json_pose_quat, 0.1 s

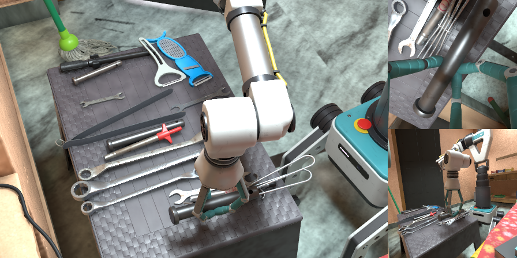R 567 30 506, -1 -11 -99, 14 98 -11, 15, tips 0 -20 199, 4 10 195, -4 10 195. Camera 894 527 1464, -32 -55 -77, -88 48 1
{"arm": {"position": [0.567, 0.030, 0.506], "rotation": [0.003, -0.071, -0.996, 0.055], "gripper": 0.015, "thumb": [0.000, -0.020, 0.199], "index": [0.004, 0.010, 0.195], "middle": [-0.004, 0.010, 0.195]}}

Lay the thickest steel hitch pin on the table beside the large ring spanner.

{"arm": {"position": [0.549, 0.011, 0.507], "rotation": [-0.002, 0.031, -0.998, 0.055], "gripper": 0.026, "thumb": [0.000, 0.012, 0.187], "index": [-0.020, -0.011, 0.181], "middle": [0.020, -0.011, 0.181]}}
